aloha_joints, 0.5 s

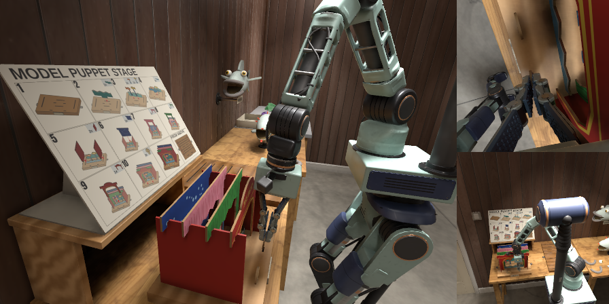R joints -40 36 13 114 -23 30 -19, 337 343 64, 9 0 -100, 100 0 9, 3. Torso joints 401. Base. Camera 302 857 448, 25 -91 -33, -96 -27 3
[-0.701, 0.626, 0.220, 1.989, -0.408, 0.517, -0.339, 0.02, 0.401, 0.000, 0.000, 0.000]

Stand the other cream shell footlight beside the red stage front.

[-0.700, 0.638, 0.207, 2.005, -0.418, 0.488, -0.335, 0.00, 0.401, 0.000, 0.000, 0.000]
